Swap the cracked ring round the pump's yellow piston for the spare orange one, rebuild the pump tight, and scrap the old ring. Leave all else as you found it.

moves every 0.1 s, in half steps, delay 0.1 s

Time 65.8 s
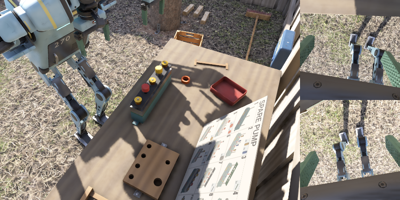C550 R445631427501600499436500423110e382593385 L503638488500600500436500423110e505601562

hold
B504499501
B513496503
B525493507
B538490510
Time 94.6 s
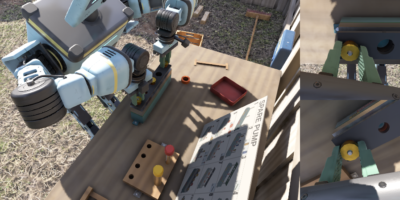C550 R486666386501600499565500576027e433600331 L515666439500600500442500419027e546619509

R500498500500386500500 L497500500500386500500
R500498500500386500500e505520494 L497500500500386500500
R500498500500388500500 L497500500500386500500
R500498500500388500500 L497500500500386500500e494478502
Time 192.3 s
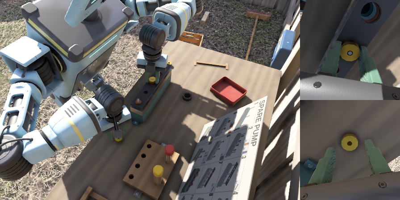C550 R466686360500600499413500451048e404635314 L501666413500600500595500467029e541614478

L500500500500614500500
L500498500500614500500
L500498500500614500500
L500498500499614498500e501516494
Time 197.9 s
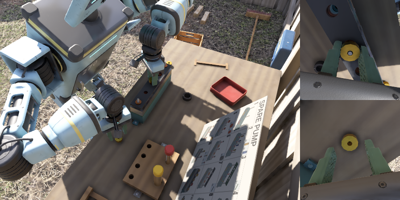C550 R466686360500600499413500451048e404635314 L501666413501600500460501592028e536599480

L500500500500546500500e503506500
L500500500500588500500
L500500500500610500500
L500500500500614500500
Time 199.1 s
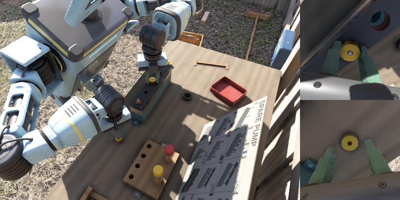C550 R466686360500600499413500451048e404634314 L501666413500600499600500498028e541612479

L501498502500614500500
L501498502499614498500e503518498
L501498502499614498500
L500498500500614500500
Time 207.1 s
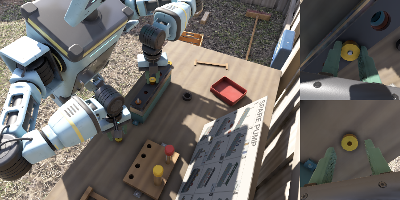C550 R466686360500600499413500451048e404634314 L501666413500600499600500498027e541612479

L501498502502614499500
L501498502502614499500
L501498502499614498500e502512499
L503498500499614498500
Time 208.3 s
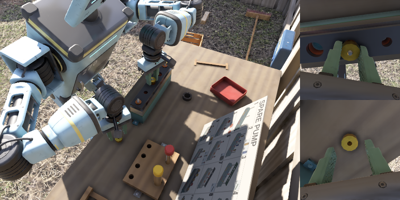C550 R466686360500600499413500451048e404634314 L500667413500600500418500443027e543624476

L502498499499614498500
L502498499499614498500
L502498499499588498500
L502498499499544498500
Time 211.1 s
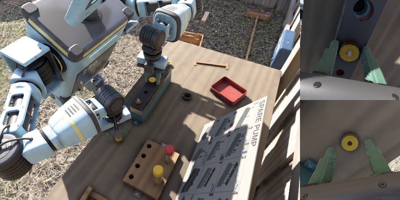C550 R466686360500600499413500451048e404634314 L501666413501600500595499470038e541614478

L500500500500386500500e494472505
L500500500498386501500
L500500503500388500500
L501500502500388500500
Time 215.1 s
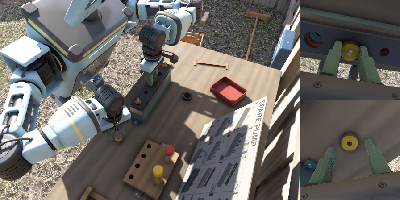C550 R465686360500600499413500451048e404634314 L500667413500600500440500420027e542623477

L502498499499614498500
L502498499499616498500
L502498499499616498500
L502500499500610500500e499510496
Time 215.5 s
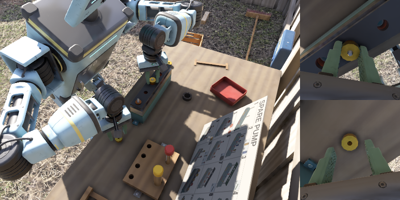C550 R466686360500600499413500451048e404634314 L501667413500600499401500489028e543626476

L500500500502574499500
hold
hold
L501500502500502500500
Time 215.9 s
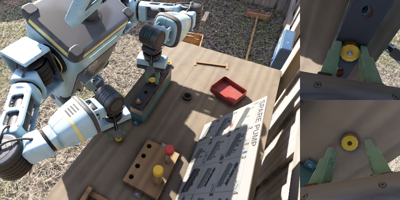C550 R466686360500600499413500451048e404634314 L501667413500600500405500531029e543628475

hold
L501500502500500500510
hold
hold
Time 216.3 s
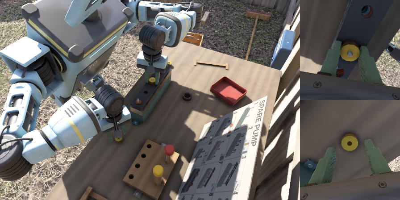C550 R466686360500600499413500451048e404634314 L501667413500600500405500531037e543628475

hold
L499500498500494500500
L499500498500456500500
L500500500500416500500
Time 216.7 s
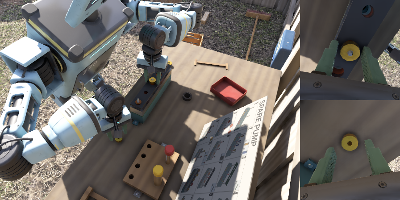C550 R466686360500600499413500451048e404634314 L501667413500600500403500526039e543628475

L500500500500398500500
L498500501500402500500e501486504
L498500501498436501500
hold
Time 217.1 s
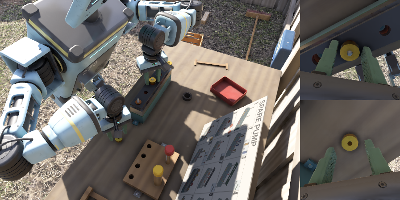C550 R466686360500600499413500451048e404635314 L500667413501600500409500459039e542626476

hold
hold
L500500500500500500461
hold
hold
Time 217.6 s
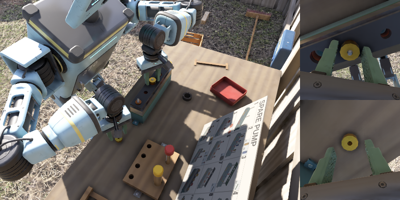C550 R466686360500600499413500451048e404635314 L500667413500600499411500455033e543625476

L500500500
L500500500500508500500
L500500500500544500500
L500500500502584499500
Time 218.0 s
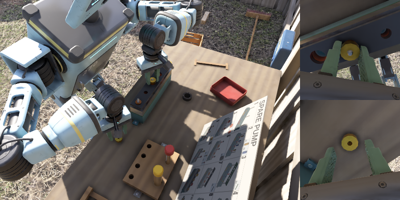C550 R466686360500600499413500451048e404635314 L501667413500600499410500457029e543625476

L500500500502602499500
L499500498500600500500
L500500500500568500500e500502500
L500500500500528500500
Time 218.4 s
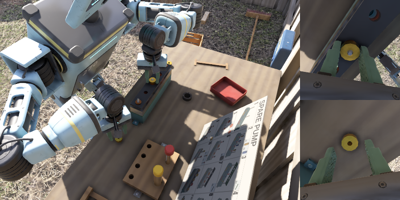C550 R466686360500600499413500451048e404635314 L501667413500600500402500519030e543629475

hold
hold
L500500500500500500515
hold
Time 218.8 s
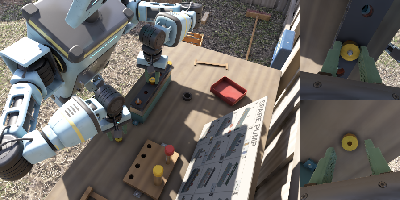C550 R466686360500600499413500451048e404635314 L501667413500600500405500531029e543628475

hold
hold
L500500500500476500500
L500500500500432500500
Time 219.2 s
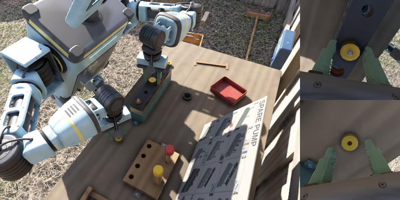C550 R466686360500600499413500451048e404635314 L501667413500600499405500531044e543628475

L500500500500398500500
L500502500500388500500
L500502500498386501500e500482507
L500500500498386501500
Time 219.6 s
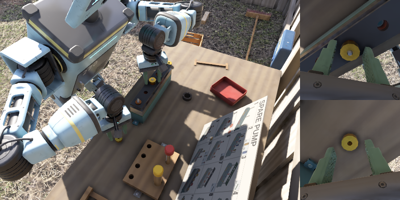C550 R466686360500600499413500451048e404635314 L501667413501600500405501468044e543626476

L500498500500386500500
L500500500501386502500
L500500500498388501500
L500500500498386501500e499480508
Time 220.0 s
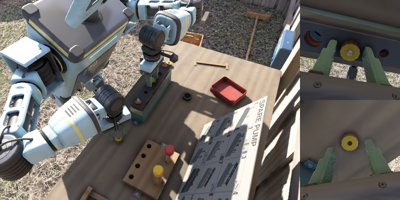C550 R466686360500600499413500451048e404635314 L500667413500600500460500408044e542623476

L500500500500386500500
L500500500500386500500
L500500500500388500500
L500500500500386500500e496476505
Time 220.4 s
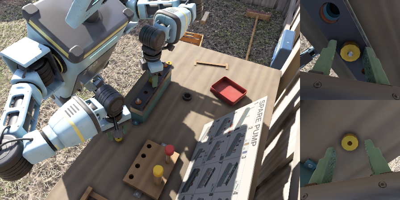C550 R466686360500600499413500451048e404635314 L501667413500600500542499409044e542619477

L500500500498386501500
L500500500498386501500
L500492503500410500500
L501478502500450500500
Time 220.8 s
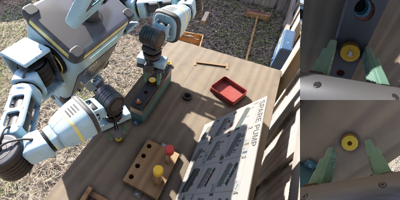C550 R466686360500600499413500451048e404635314 L501667413500600499595500470044e541615478

L505464514500474500504
L513456533500476500500e501470537
L523464556500474500500e507476562
L532484578500472500500e514492587
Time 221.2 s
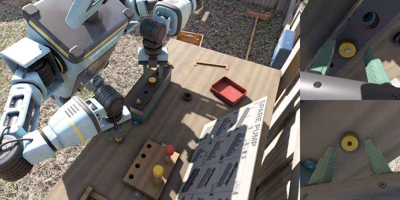C550 R466686360500600499413500451048e404635314 L502660416500600499600500499048e541610483

L539500594501470502500e515504605
L540506598501470502500
L539508596502472499500
L539508596502472499500
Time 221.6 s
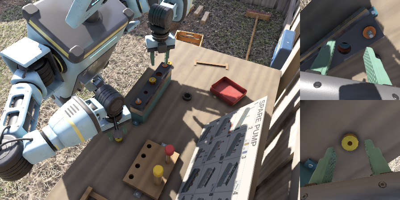C550 R466686360500600499413500451048e404635314 L509658435500600499598500521048e544610504

L539508596501472502500
L539510596501472502500
L536522590502470499500e471530607
L535538582502466499500e467534601
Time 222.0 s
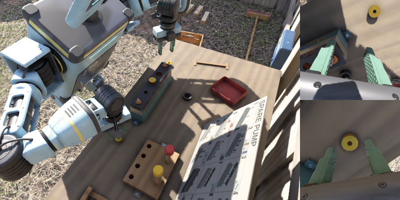C550 R466686360500600499413500451048e404635314 L517660456500600499591501541048e541616529

L526560563501466502500
L516580538501468502500
L509586518502472499500
L502576506502478499500
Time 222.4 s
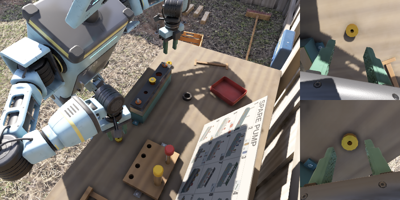C550 R466686360500600499413500451048e404635314 L523673470499600500578501562048e535625545

L500556500500484500500
L500536500500490500500
L500520500499494498500
hold
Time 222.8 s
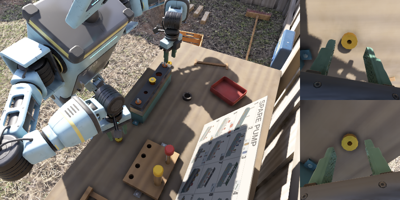C550 R466686360500600499413500451048e404635314 L524686471500600501570500572048e535630546

hold
hold
R500510500 L500508500
R500520500 L499520498
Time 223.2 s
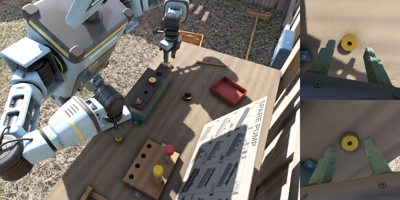C550 R466686360500600499413500451048e404635314 L523687470500600500569500573048e535630546

R500528500 L497528500
R502530499 L499530498
R500526500 L500524500e501502502
R500518500 L500516500
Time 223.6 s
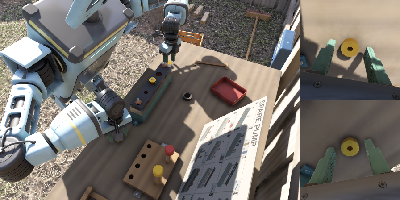C550 R466691360500600499413500451048e404637314 L523692470500600500569500572048e536632546

hold
L500502500
hold
R500500500500500500460 L500500500501500502460
R500500500500500500460 L500500500501500502460
